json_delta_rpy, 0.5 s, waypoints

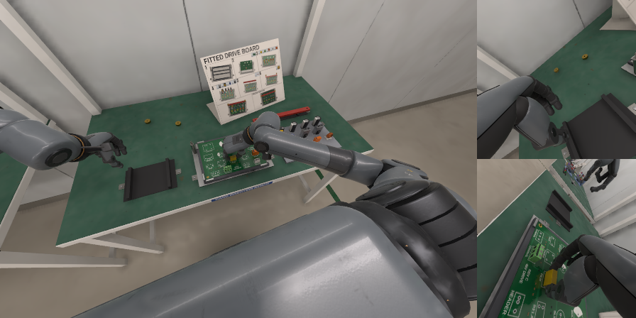R 477 -139 34, 21 -1 -98, 29 96 5, 10, tips 16 27 123, 25 63 125, 6 45 63, -14 43 56. L 527 230 149, 0 0 -100, -100 6 0, 35, tips 17 -21 124, 26 -72 125, 6 -72 125, -13 -40 66. Base. Head -21 56. Camera 116 -25 578, 52 -20 -83, -36 -93 0

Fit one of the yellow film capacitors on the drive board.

{"right": {"position": {"x": 0.1, "y": 0.0, "z": -3.1}, "grip": 0.13, "thumb": {"thumb_x": 0.0, "thumb_y": -1.1, "thumb_z": 0.0}, "index": {"index_x": 0.0, "index_y": 1.0, "index_z": 0.0}, "middle": {"middle_x": 0.0, "middle_y": -1.0, "middle_z": 1.3}, "ring": {"ring_x": 0.1, "ring_y": -0.1, "ring_z": 0.1}}, "left": {"position": {"x": 0.0, "y": -0.1, "z": 0.0}, "rotation": {"roll": -0.3, "pitch": 0.3, "yaw": -0.6}, "thumb": {"thumb_x": 0.1, "thumb_y": -0.6, "thumb_z": 0.0}, "index": {"index_x": 0.4, "index_y": 0.5, "index_z": 0.0}, "middle": {"middle_x": 0.0, "middle_y": 0.8, "middle_z": 0.0}, "ring": {"ring_x": 0.0, "ring_y": 0.0, "ring_z": 0.1}}, "head": {"pan": 0.8, "tilt": 0.0}}
